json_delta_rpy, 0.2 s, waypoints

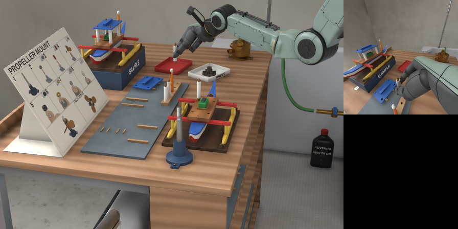R 767 -236 157, 60 23 -76, 35 -94 0, 0, tips 19 43 148, 22 69 150, 8 54 76, -13 51 67. Base. Camera -32 1499 804, 39 -82 -42, -91 -42 -1

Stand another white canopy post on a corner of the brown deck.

{"arm": {"position": {"x": -63.7, "y": 96.6, "z": 45.0}, "rotation": {"roll": 0.9, "pitch": 0.3, "yaw": -9.8}, "thumb": {"thumb_x": 1.9, "thumb_y": 10.8, "thumb_z": -3.1}, "index": {"index_x": 1.6, "index_y": -10.6, "index_z": -3.4}, "middle": {"middle_x": 0.0, "middle_y": -0.2, "middle_z": 0.0}, "ring": {"ring_x": 0.1, "ring_y": -0.8, "ring_z": 0.5}}, "base": {"forward": -0.3, "left": 0.0, "turn_left": 0.0}}
